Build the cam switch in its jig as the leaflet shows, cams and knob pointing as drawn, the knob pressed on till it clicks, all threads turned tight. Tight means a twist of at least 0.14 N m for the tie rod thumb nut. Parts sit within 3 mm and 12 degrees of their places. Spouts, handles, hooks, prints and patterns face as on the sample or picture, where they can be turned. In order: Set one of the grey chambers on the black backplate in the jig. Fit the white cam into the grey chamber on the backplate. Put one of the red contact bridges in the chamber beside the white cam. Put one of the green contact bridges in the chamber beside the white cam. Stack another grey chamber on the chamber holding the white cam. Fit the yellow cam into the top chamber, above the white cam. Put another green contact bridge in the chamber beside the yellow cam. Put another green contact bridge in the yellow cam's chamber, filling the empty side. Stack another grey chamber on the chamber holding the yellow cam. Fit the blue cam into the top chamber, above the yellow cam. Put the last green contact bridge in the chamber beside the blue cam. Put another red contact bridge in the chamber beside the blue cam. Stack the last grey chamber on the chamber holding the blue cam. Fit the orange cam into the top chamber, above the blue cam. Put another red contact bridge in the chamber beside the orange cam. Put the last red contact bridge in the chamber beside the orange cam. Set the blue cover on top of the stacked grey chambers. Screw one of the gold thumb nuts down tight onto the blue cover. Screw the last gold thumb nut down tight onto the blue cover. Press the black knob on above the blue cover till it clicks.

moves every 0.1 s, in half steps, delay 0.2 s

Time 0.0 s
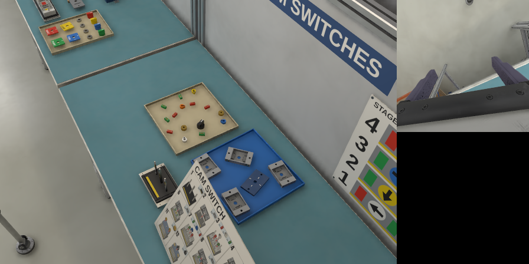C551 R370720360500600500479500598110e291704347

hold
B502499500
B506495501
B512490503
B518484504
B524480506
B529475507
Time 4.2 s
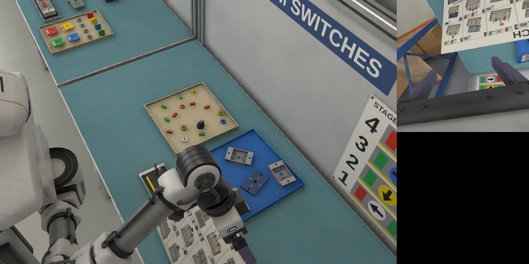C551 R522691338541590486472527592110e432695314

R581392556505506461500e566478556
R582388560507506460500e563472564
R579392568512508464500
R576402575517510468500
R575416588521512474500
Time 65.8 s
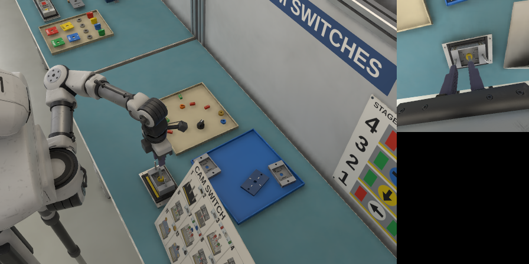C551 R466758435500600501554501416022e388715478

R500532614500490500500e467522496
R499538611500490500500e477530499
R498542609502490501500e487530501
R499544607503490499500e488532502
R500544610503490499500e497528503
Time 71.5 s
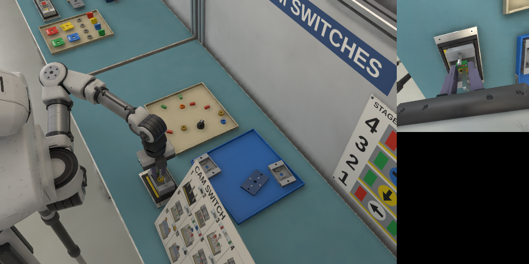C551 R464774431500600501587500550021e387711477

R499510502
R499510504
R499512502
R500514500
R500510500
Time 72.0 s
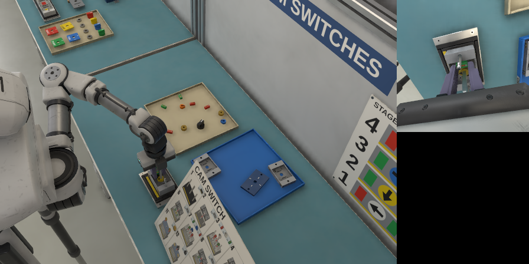C551 R464777431499600501587500550021e386712477

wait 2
R500502500500500500510
R500502500500500500504
R500490500
R500466500e493482495
R500438500e488468491
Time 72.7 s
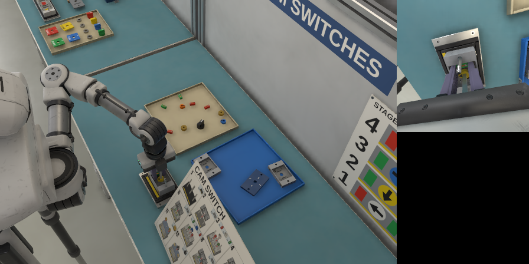C551 R464778431499600501587500550021e387713477

R500414500e490460487
R500414517500506500500e483474489
R501432548500516500500e474498494
R500460577500526500505e468520498
R499488594500534500500e467536502
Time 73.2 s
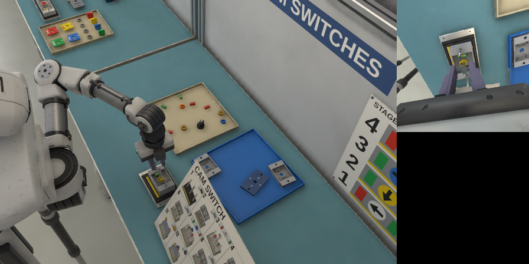C551 R464764432500600501587500549025e384706475

R498508603500536500500e471544503
R498518604500538500500e475546503
R498524604502538501500e481542503
R499528605502538501500e488540504
R499528605502536501500e487516499
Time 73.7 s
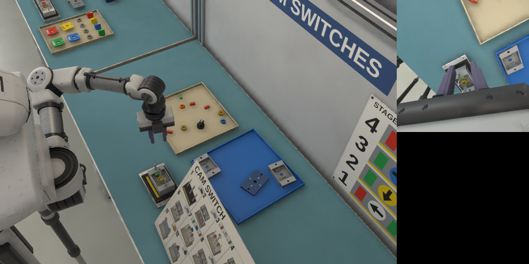C551 R463759456500600500598500521030e376715475

R499530605501536498500e489498496
R499530605503538499500e498500499
R500530603502538501500e507514505
R500530603502538501500e514522508
R499530605503536499500e518526509
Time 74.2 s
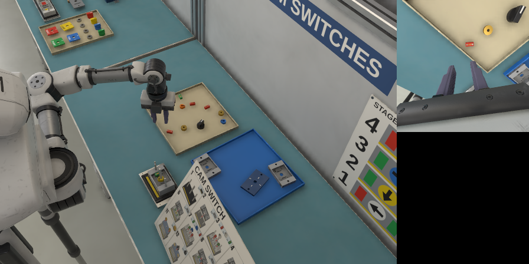C551 R462766484499600500599501487030e374720475

R500532603503536499500e524520510
R500536599501536498500e524522510
R501536584500530500500e527518508
R500534565502522501500
R502524539503514499500
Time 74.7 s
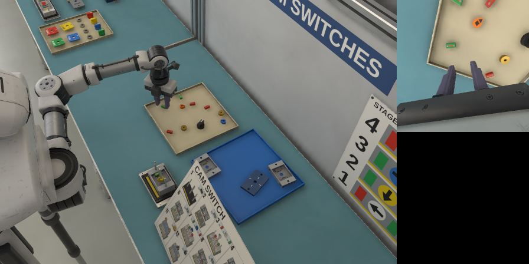C551 R462774510499600500589501455030e379726477

R502510518503506499500
hold
hold
R501516498
R501532498
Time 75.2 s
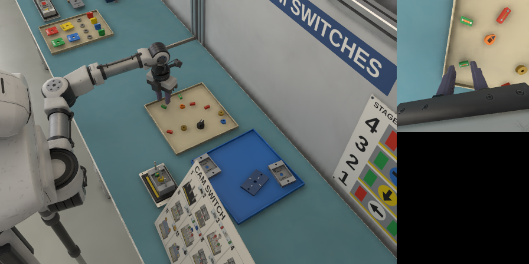C551 R462779520499600501584501446030e382729478

R500536500
R502526501
R500514500
hold
R500500500
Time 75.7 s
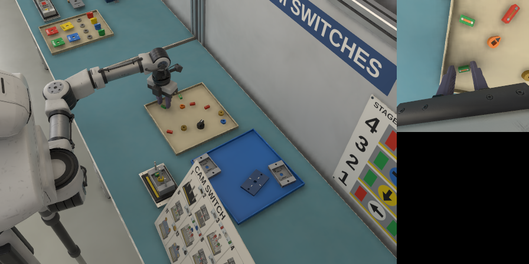C551 R462785520499600501584501446030e382732478

R500500500500500500488
hold
R500500500
hold
hold
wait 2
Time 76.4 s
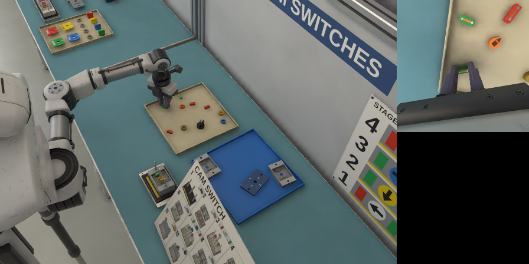C551 R462786520499600501584501446021e382733478

R500500500500500500496
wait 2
R500482500
R500460496500498500500e502476501
R501440475500492500500e496466499
R502434451500484500500e487464495
R503446422500474500500e480472492
R504458403500466500500e476474490
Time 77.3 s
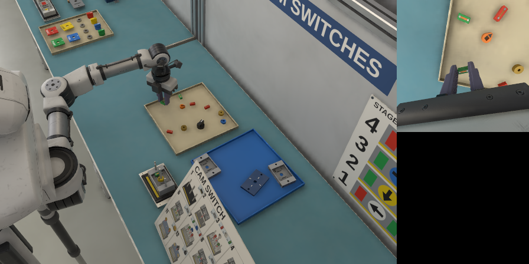C551 R462777516499600501586501449021e381728478

R505470390497464501500e478480491
R505472388497464501500e486476492
R507474389498464499500e488478493
R507474391498462499500e496474494
R505474390498462499500e498472495
